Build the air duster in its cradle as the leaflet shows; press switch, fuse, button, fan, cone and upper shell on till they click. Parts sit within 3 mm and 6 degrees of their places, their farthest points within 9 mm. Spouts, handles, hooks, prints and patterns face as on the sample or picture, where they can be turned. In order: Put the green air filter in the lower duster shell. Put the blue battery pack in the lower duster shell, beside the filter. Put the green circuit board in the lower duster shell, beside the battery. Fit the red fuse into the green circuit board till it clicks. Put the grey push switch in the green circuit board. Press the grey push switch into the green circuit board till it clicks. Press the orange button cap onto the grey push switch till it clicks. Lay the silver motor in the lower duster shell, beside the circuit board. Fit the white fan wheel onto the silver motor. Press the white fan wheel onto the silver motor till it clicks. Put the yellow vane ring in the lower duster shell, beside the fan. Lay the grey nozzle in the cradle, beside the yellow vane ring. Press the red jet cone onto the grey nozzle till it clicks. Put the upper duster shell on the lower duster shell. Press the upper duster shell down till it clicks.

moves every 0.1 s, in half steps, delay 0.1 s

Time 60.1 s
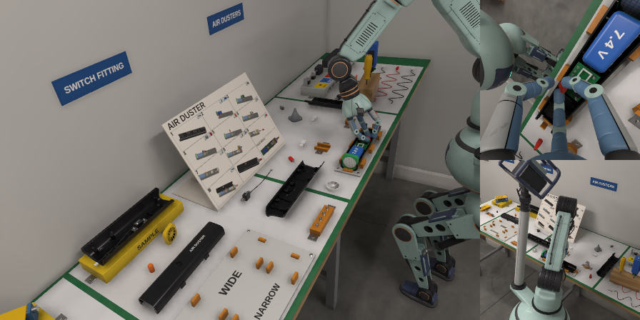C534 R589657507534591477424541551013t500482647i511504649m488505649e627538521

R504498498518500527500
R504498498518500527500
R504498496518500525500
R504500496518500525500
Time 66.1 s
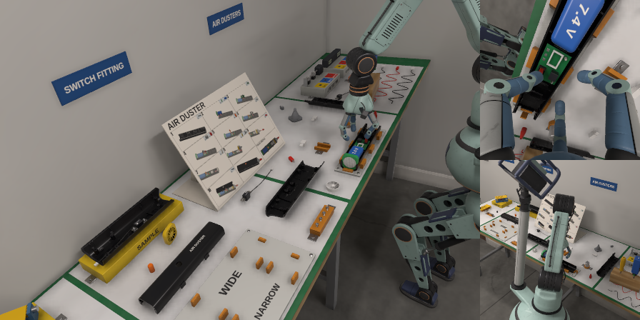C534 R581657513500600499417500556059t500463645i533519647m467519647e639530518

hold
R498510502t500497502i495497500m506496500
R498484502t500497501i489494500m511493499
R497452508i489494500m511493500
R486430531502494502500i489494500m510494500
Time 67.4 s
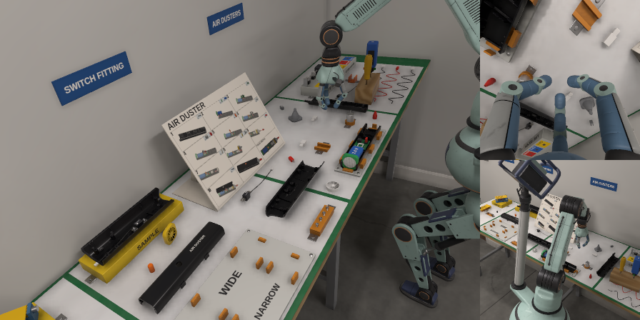C534 R565642545499600500410500543027t500477647i518511647m482510646e636534528

Ri509505504m491505504
R500500500t500499501
hold
B501500500
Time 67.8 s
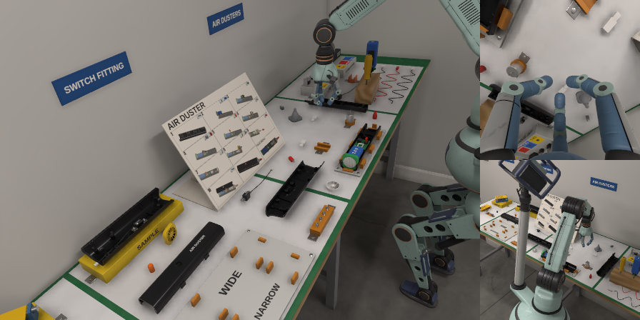C534 R561642553499600500408499540025t500479646i517509646m483510646e633536530

B510500500
B525500500
B539500500
B546500500
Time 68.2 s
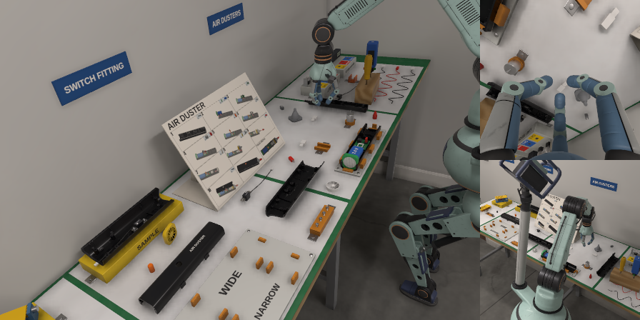C534 R560642554499600501408499540026t500479647i518510646m482510646e630536533

B543500500
B531500500
B513500500
hold
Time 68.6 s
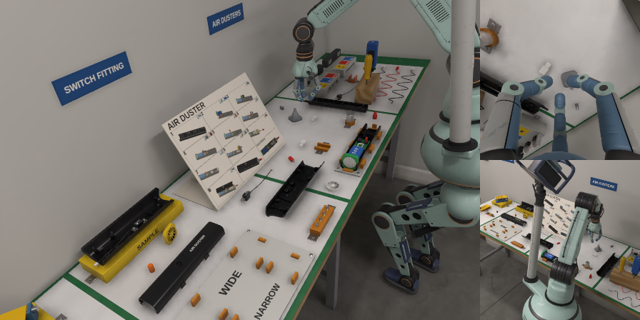C534 R547642568499600500408499540026t500479647i518510646m482510646e618536546

hold
hold
hold
hold
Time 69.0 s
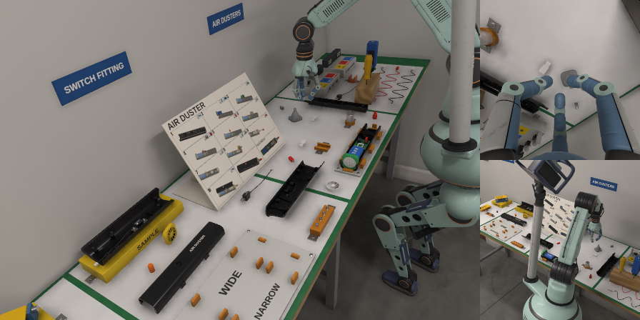C534 R546642569499600501408499540026t500479647i518510646m482510646e618536546

hold
R486500527500496500500
R470500560500492500500
R456502587500488500500
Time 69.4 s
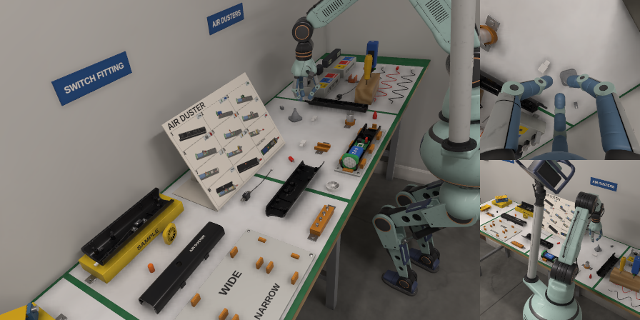C534 R545642571499600501408499539026t500479647i518510646m482510646e617537547

R448502603500486500500
R446504608500484500500
R446514608502484500500
R451544595502486500500
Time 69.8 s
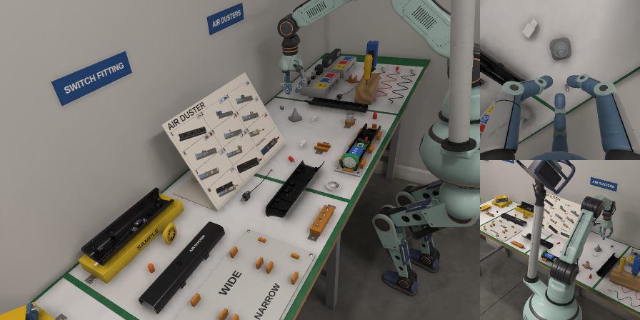C534 R535642592500600500404500529026t500479647i518510646m482510646e608549556

R463572573502490500500
R477582542502494502500
R491572517
R498544504
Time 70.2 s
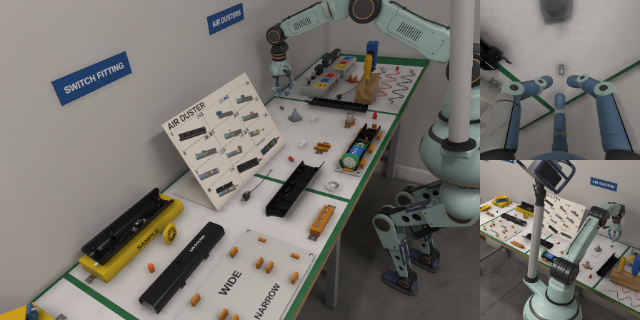C534 R527655608500600500402500521026t500479647i518510646m482510646e599568565

hold
R500502498500500500500
hold
hold
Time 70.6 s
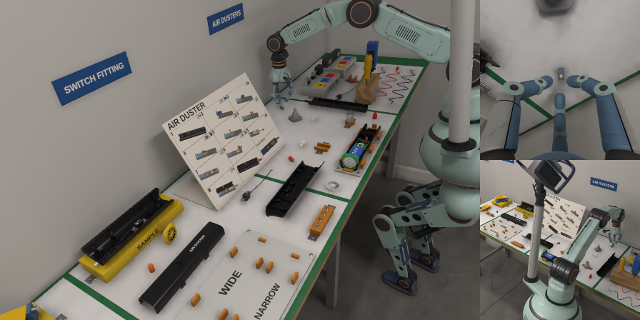C534 R527660609500600501402499521026t500479647i518510646m482510646e598570566

R498510496500498500500
R498520494500494500500
R498528496
R500528500
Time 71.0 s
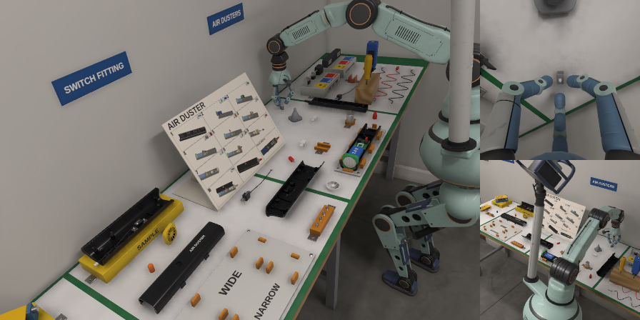C534 R526663608500600501402499519026t500479647i518510646m482510646e597571566

R500522500
R500516500
hold
hold
